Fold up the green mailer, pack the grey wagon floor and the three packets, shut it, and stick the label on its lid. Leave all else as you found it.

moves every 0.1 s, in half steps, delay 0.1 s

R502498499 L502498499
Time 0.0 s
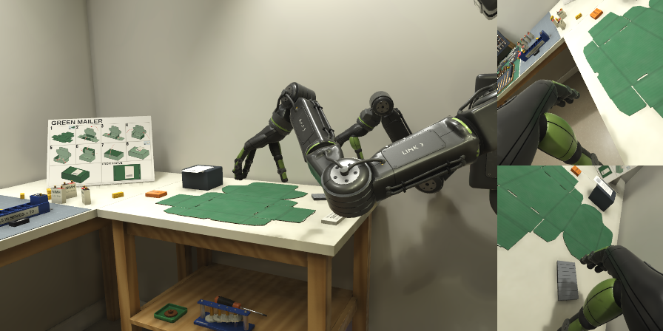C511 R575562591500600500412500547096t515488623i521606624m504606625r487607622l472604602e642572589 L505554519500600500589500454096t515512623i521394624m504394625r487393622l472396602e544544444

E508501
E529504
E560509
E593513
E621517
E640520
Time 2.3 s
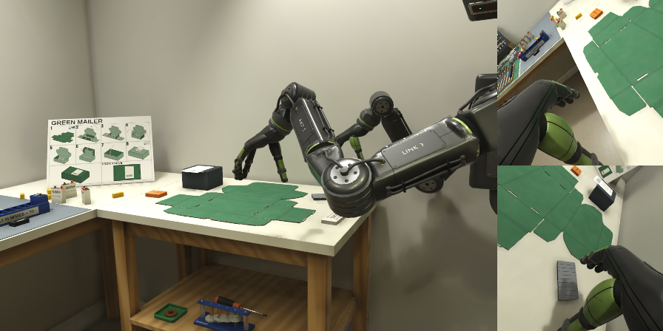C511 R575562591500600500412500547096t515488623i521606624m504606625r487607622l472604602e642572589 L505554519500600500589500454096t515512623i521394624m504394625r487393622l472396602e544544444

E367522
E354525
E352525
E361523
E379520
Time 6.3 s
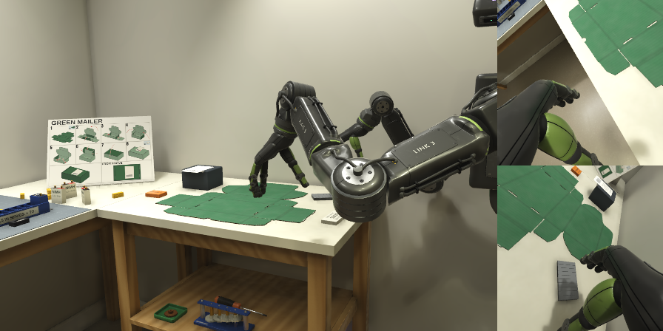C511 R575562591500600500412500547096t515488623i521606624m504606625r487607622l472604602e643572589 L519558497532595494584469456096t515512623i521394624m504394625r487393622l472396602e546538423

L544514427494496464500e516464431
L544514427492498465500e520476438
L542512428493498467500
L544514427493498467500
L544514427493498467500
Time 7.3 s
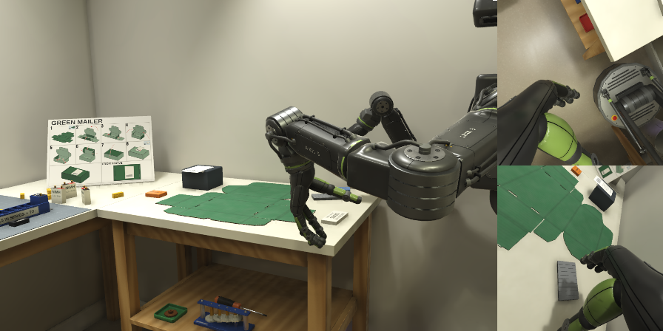C511 R575562591500600500412500547096t515488623i521606624m504606625r487607622l472604602e642572589 L545565456583554488548419467096t515512623i521394624m504394625r487393622l472396602e562529392

L545514429494498468500
L530508458495500482500
hold
L501498502
L501498502500500500500
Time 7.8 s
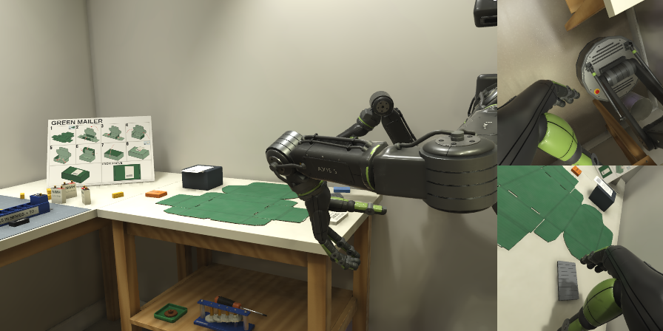C511 R575562590500600500412500547096t515488623i521606624m504606625r487607622l472604602e642572589 L553567444592538487533410470096t515512623i521394624m504394625r487393622l472396602e566526387

hold
R503496501 L503496501
R503488501e500490500 L503486501e498488501
R503472501e502474499 L503472501e498472501
R503456501e500460500 L501456502e498458501
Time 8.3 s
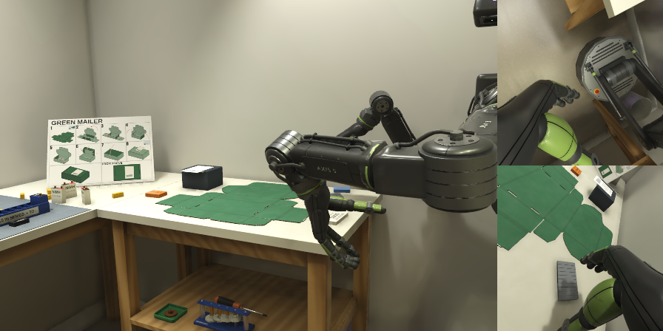C511 R575561591500600500412500547096t515488623i521606624m504606625r487607622l472604602e642571589 L552566445592537487532410470096t515512623i521394624m504394625r487393622l472396602e566525387

R503450501e497454502 L501448502e498456501
R503450501e494454502 L503448501e500456500
R503454501e496456500 L504454500e500458500
R503464501e503462498 L503462501e498462501
R503480501e510474496 L503478501e498470501
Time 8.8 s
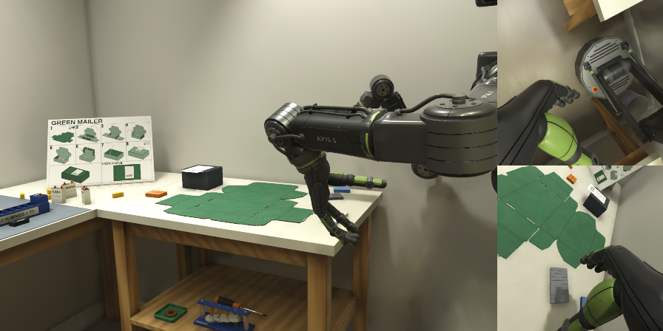C511 R575547591500600500412500547096t515488623i521606624m504606625r487607622l472604602e641557589 L552553445592538487533410470096t515512623i521394624m504394625r487393622l472396602e566511387

hold
hold
hold
hold
R503496501
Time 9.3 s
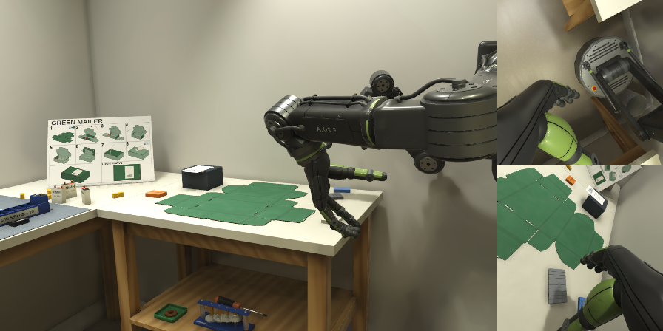C511 R575546591500600500412500547096t515488623i521606624m504606625r487607622l472604602e642556589 L552551444592538487532410470096t515512623i521394624m504394625r487393622l472396602e566509387

E492499
E473495
E444491
E413486
E385481
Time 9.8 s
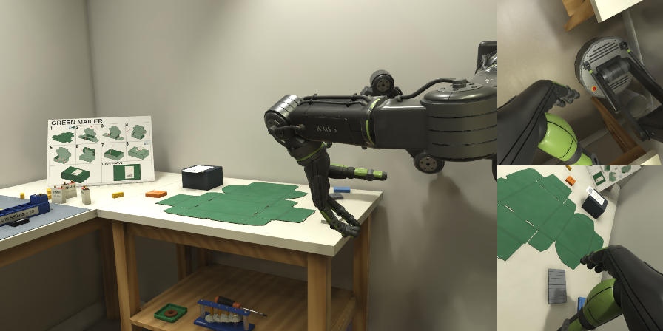C511 R575546591500600500412500547096t515488623i521606624m504606625r487607622l472604602e642556589 L552551445592538487533410470096t515512623i521394624m504394625r487393622l472396602e566509387

E363477
E348475
E342475
E346475
E359477
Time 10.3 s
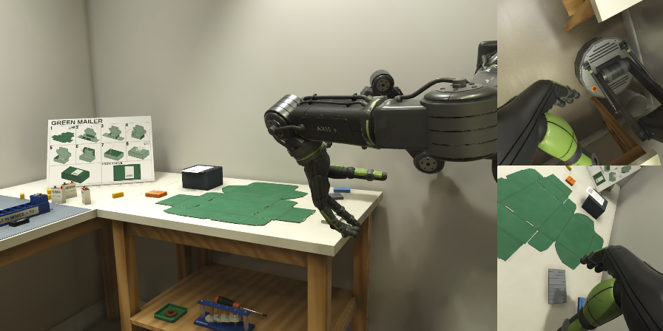C511 R575546591500600500412500547096t515488623i521606624m504606625r487607622l472604602e642556589 L552551445592538487533410470096t515512623i521394624m504394625r487393622l472396602e566509387

E379480
E406485
E440490
hold
hold
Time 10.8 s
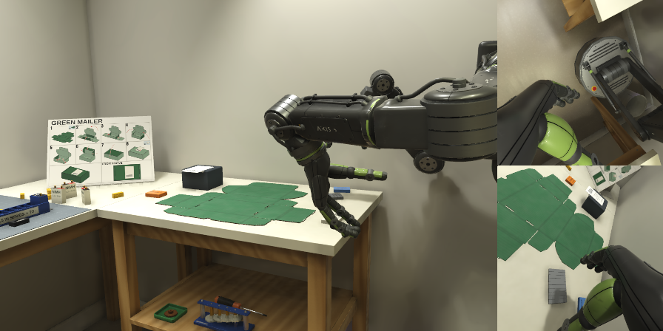C511 R575546591500600500412500547096t515488623i521606624m504606625r487607622l472604602e642556589 L552551445592538487533410470096t515512623i521394624m504394625r487393622l472396602e566509387

hold
hold
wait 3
B500500503
B501501511
B503503522
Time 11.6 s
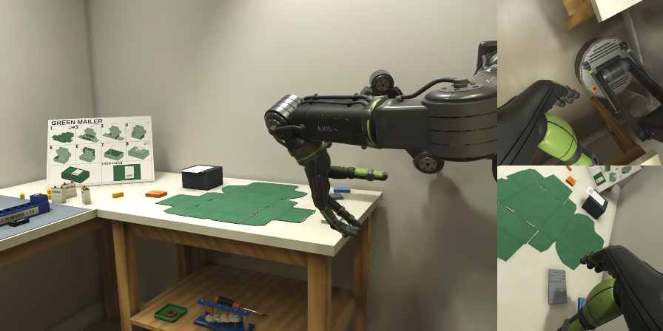C511 R574546590500600500411500546096t515488623i521606624m504606625r487607622l472604602e642556589 L552551444592538488533410470096t515512623i521394624m504394625r487393622l472396602e567509387

B505505533
B505506542
B506507551
B507508559
B508509566
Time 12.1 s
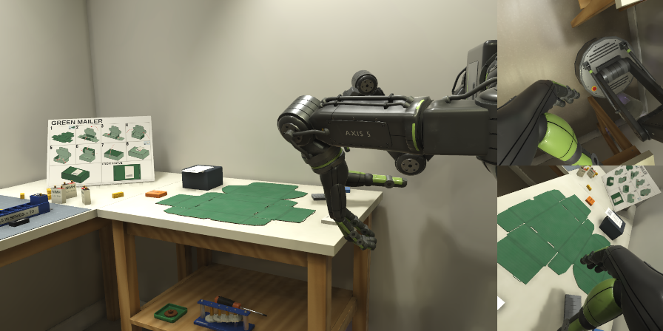C511 R553546573500600500405500530096t515488623i521606624m504606625r487607622l472604602e620556583 L558551425593538504538410477096t515512623i521394624m504394625r487393622l472396602e582509371

R503498501 B508510571
B509510575
B509510578
B510511579
B509511576
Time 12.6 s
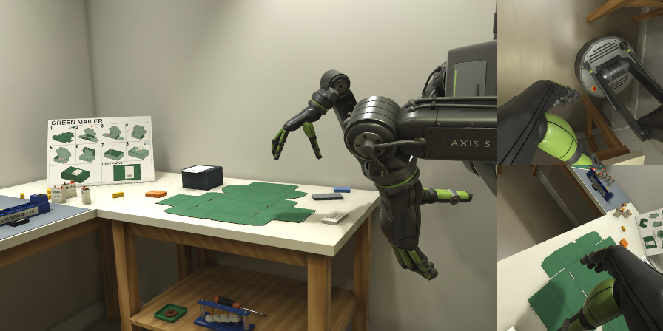C511 R529546542500600500400500504096t515488623i521606624m504606625r487607622l472604602e594556571 L572551400588538528542410487096t515512623i521394624m504394625r487393622l472396602e606509356

B509510574
B508509571
B508509566
B507508559
B506507551
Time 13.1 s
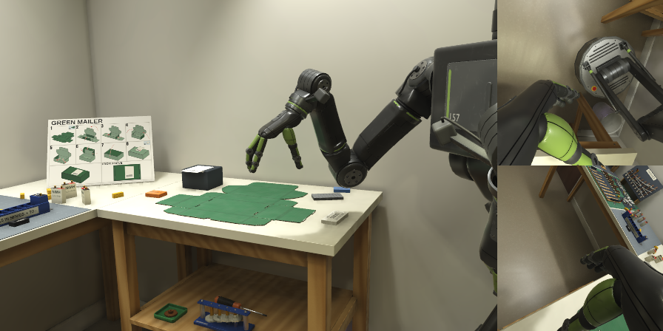C511 R513546501500600500403500475096t515488623i521606624m504606625r487607622l472604602e564556545 L594551378577538552544410500096t515512623i521394624m504394625r487393622l472396602e643509345

B505506542
B504504532
B503503522
B501501511
hold
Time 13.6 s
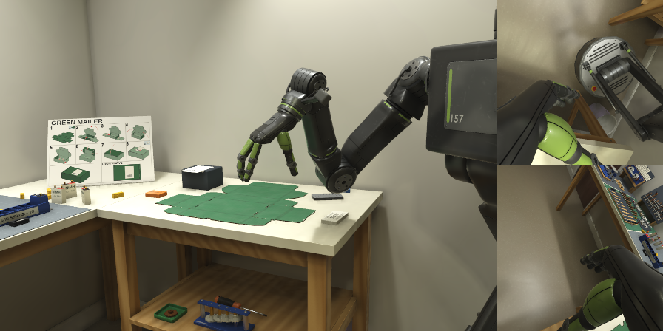C511 R510546485500600500406500465096t515488623i521606624m504606625r487607622l472604602e556556534 L604551371570538560544410505096t515512623i521394624m504394625r487393622l472396602e657509344

hold
hold
hold
hold
R501498503 B503501500
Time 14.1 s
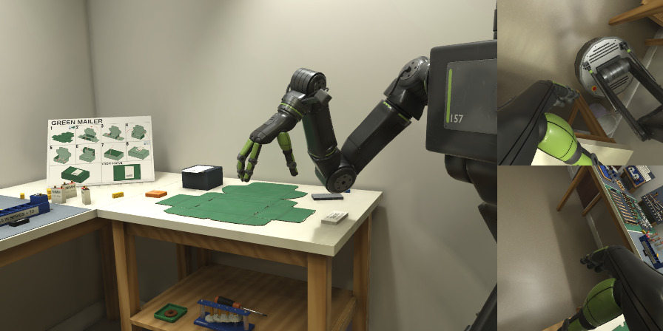C511 R510546485500600500406500465096t515488623i521606624m504606625r487607622l472604602e556556534 L604551371571538560544410505096t515512623i521394624m504394625r487393622l472396602e656509344

B511503501
B522507502
B533510503
B541513503
B548515503
